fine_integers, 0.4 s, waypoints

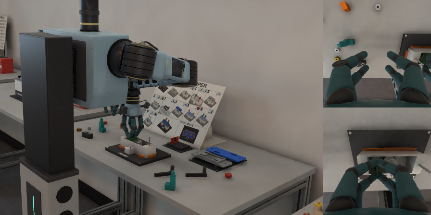R 332 120 898, 0 -3 -100, 1 -100 3, 0, tips 19 -6 130, 19 6 130, -19 6 130, -19 -6 130. L 363 302 952, -1 0 -100, 1 -100 0, 41, tips 19 29 131, 19 -28 131, -19 -28 131, -19 28 131. Base. Camera -663 -1141 1422, 66 71 -25, 74 -67 4
33197,11982,89756,31156,131,-11,0,1863,-637,12971,1857,558,13021,-1857,598,13012,-1857,-583,13039,36256,30169,95237,31397,162,-95,4076,1850,2851,13077,1857,-2845,13090,-1857,-2779,13092,-1857,2785,13101,0,0,0

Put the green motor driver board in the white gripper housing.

33184,11948,89603,31154,129,-8,0,1863,1077,12059,1857,-2292,11129,-1857,-2145,11156,-1857,2283,11131,36270,30157,95236,31396,161,-94,4052,1850,2856,13076,1857,-2811,13084,-1857,-2704,13081,-1857,2711,13090,-17,12,1
